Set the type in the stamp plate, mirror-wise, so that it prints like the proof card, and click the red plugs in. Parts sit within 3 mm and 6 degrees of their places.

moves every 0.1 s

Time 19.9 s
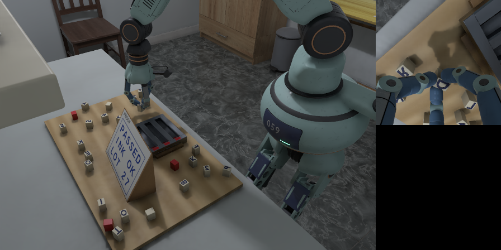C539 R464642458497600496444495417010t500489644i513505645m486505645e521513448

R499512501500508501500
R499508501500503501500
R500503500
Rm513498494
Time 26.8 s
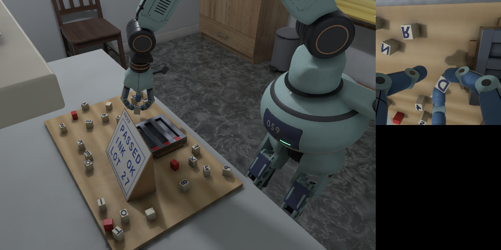C539 R462637450485598515507517402026t500475646i515509647m484510647e526508438

R501496488486543499500
R501496488487543499500
R501496488488543498500
R501497488488543496500
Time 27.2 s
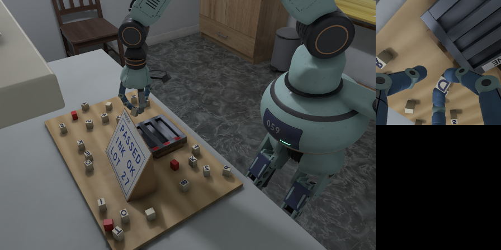C539 R463635444494600502438497422026t500475646i515509647m484510647e525508439

R501498487489544494500
R501497487490545493500
R502497488491544491500
R502498488491544490500
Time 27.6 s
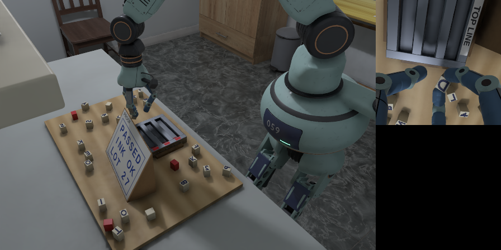C539 R464634438503599488402500479026t500475646i515509647m484510647e524510441

R501499488493544489500
R501498488494543487500
R501498488494542486500
R501500488495540486500
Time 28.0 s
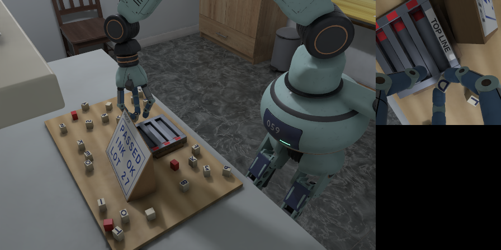C539 R465633432510596476411520542026t500475646i515509647m484510647e521513442

R501501489497535486500
R501501491498529487500
R501502494498524490500
R501504495498518492500
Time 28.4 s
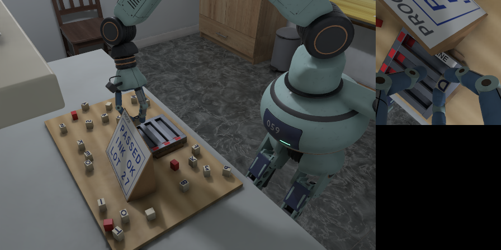C539 R465634428516593467441535573026t500475646i515509647m484510647e519516443

R501506497499510495500
R500507499500504498500
hold
R500501500500501500500
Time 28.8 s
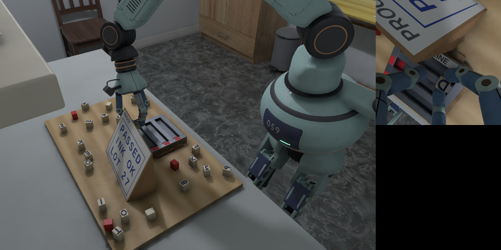C539 R465636428517593466447537576026t500475646i515509647m484510647e517518443

hold
hold
hold
R500502499
R501504497
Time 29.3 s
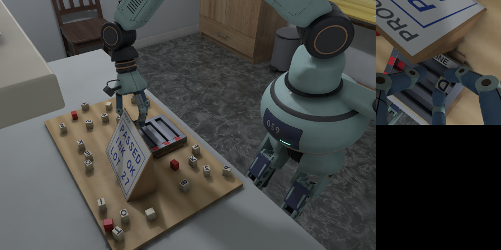C539 R466637427516593466448537576026t500475646i515509647m484510647e517518443

R502504497500501500500
R503504497
R502504497
R501505498
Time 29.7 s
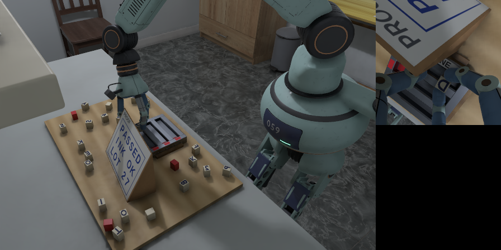C539 R466638426516593466448537577026t500475646i515509647m484510647e517518442

R501505499
R501504499
R501504498
R501504499
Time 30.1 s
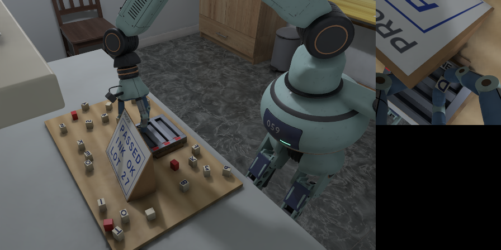C539 R467640425516593466448537577026t500475646i515509647m484510647e516519442

R500503500
R500502500
R500502500
hold
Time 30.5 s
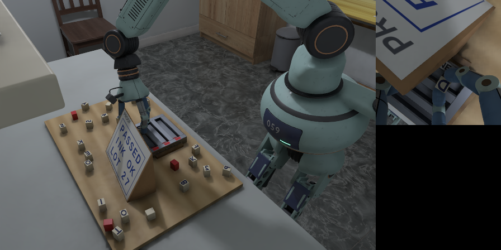C539 R467641425516593466448537577026t500475646i516509647m484510647e516520442

hold
Ri497500499m503500499
Ri503502499m497502499
hold
hold
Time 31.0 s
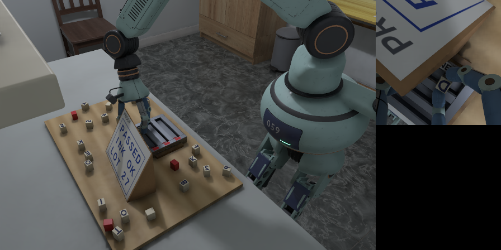C539 R467641425516593466448537577028t500475646i518510646m482511646e516520442

Ri503503500m497502500
Ri504503501m496503501
Rm495504501
Ri502501501m494505502
Rm494505502
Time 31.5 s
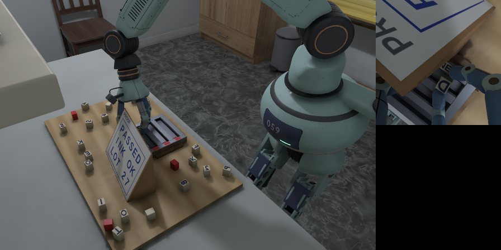C539 R467641425516593466448537577034t500475646i522513647m479513646e516520442

Rm494505502
hold
hold
R500499500m499500501
R500497500
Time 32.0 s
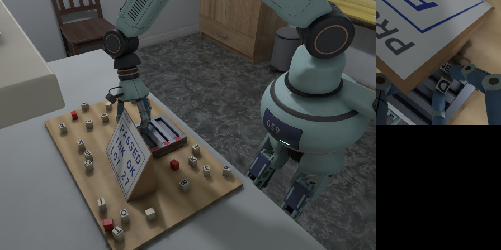C539 R467641425516593466448537577036t500474646i522513647m477514646e516520442

R500494500m500499501
R500490500
R500483500
R500476500
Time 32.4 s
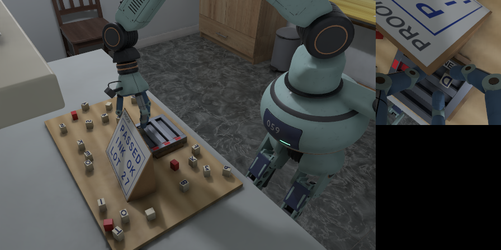C539 R467635425516593466448537577035t500474646i522513647m477513647e518517442

R499466500500501500500
R496458500500504500500
R484453501501513500500
R472457500502524501500
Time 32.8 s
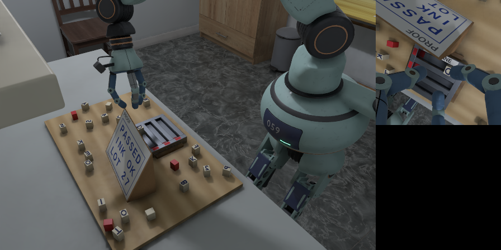C539 R463619426512593465456537582035t500474646i522513647m477513647e525508442

R463476495502535501500
R457496489500543501500
R458511480497546502500
R463519473495547502500
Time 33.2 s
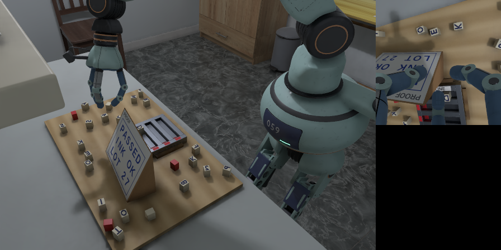C539 R443615419486593465518537591035t500474646i522513647m477513647e525509440

R471525466492546502500
R478530462490541503500
R485534466491532503500
R492535476493521502500
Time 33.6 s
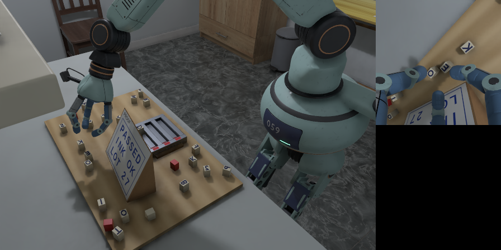C539 R434628404465588467561548563035t500474646i522513647m477513647e521514432

R496533486496512501500
R499527495498505501500
R500519499
R501511500500500500500
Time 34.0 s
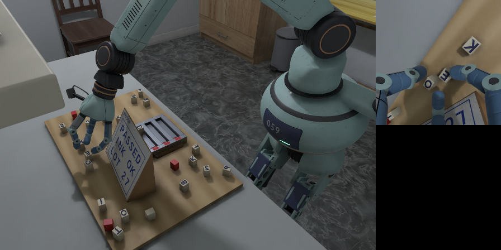C539 R433638402462586467565550557035t500474646i522513647m477513647e517521430

R500505500
hold
hold
hold
R498502497500501500500
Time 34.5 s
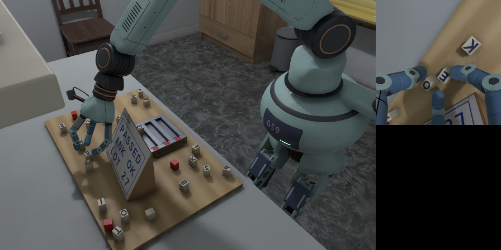C539 R433639402462586467565550557035t500474646i522513647m477513647e516521429

R495505495500502500500
R496508496500502500500
R498509498
R499507500
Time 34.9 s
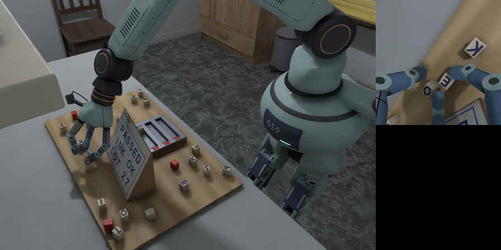C539 R432642400461586468566550555035t500474646i522513647m477513647e515524428

R500506500
hold
R500501500
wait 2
Ri497498500m503498500
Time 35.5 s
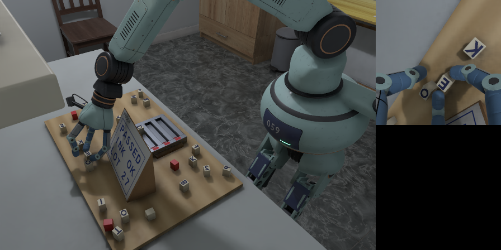C539 R432643401461586468566550555035t500474646i522513647m477513647e514525428

hold
Rm503498500
Ri496498500m504498500
Ri496498500m504498500
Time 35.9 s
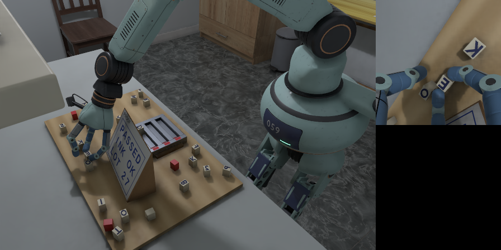C539 R432643401461586468566550555030t500474646i519511647m481511647e514525428

Rm504498499
Ri498498499
Ri496498499m504498499
Ri495497498m505498499
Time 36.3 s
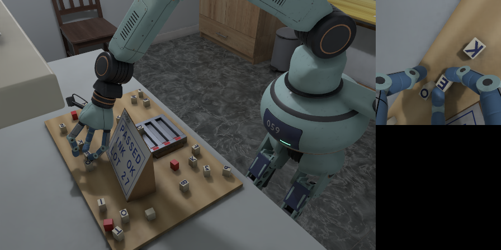C539 R432643401461586468566550555026t500475646i517509647m483509647e514525428

Ri494498498
Ri494498498m506499498
Ri493499498m507499498
Ri493500498m508500497
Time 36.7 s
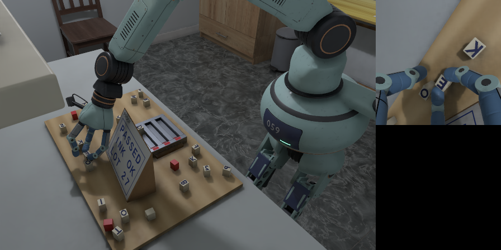C539 R432643401461586468566550555025t500475646i516508647m484508647e514525428

R499498500
R499495500500500499500
R500486501
R501476502500499500500
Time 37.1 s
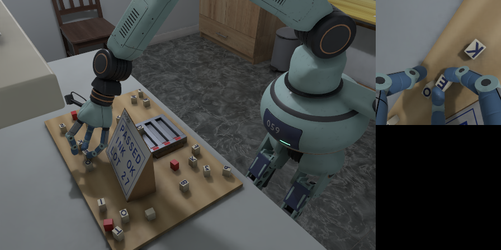C539 R431640401462587468567550555025t500475646i516508647m484509647e515524428

R504466507502492499500
R508464516505483497500
R509475536508469496500
R510490553508457495500
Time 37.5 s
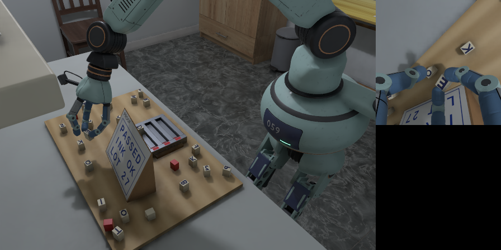C539 R435627409473590466551543575025t500475646i516508647m484509647e519517434

R510502561505452495500
R512509558502451495500
R524512542498452496500
R536514527494454497500
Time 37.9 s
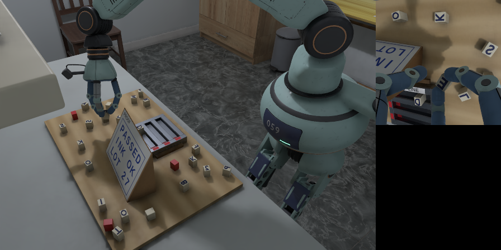C539 R442630432507592461490539591025t500475646i516508647m484509647e512526447

R540513508493464498500
R540511494494473498500
R534509488495481498500
R525508489496488499500
